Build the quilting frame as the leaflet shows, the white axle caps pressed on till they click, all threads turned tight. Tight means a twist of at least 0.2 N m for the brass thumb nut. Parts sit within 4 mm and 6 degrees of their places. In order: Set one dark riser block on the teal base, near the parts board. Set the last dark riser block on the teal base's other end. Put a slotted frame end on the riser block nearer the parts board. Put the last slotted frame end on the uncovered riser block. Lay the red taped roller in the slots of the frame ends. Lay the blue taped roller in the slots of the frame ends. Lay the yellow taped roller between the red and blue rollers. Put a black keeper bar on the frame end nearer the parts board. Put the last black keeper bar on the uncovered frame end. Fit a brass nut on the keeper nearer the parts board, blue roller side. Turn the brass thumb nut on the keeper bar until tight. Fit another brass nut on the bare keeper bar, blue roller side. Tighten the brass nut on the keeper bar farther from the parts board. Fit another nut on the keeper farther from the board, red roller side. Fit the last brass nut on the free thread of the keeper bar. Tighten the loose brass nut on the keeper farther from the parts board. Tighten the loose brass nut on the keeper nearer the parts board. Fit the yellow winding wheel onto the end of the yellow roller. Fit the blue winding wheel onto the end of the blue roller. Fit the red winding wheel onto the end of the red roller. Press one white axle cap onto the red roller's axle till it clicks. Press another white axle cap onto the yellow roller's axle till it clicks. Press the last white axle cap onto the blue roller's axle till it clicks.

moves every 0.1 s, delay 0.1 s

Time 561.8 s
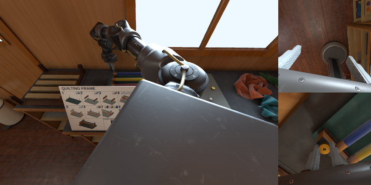C553 R444645422500600500583500444023e481559376 L353573209500600500544500590110e391496160 E436553

R502499501500557499500
R502499501500557500500e500500501
R502499501500558500500e501499500
R503499500500558499500e501497500
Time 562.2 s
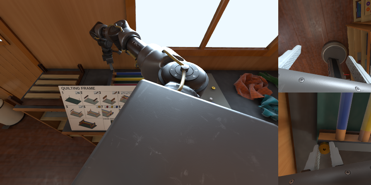C553 R444645422499600500509500400023e481559376 L353573209500600500544500590110e391495160 E436553

R503499500500558499500
R503499500500557500500e500501501
R502499500500557500500e501499501
R502499499500557500500e502499502
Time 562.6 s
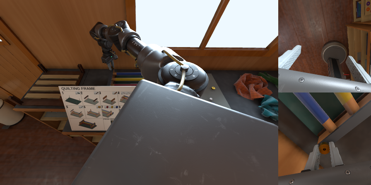C553 R444646422499600500436500424023e481559376 L353574209500600500544500590110e391496159 E436553

R502499499500557500500e501500502
R502499499500558500500e499502500
R502499499500558500500e496505498
R502499499500557500500e492507496
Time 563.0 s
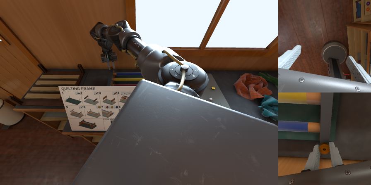C553 R444646422500600500400500492023e480560375 L353574209500600500544500590110e391496159 E436553

R501499499500553500500e490507495
R501499499500535500500e494504497
R501499499500515500500
hold
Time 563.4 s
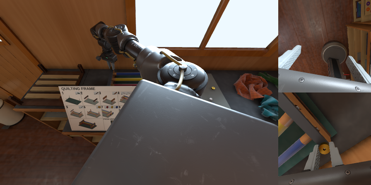C553 R444645422500600500413500550023e477562374 L353573209500600500544500590110e391495160 E436553

hold
R501499499500500500512
hold
hold
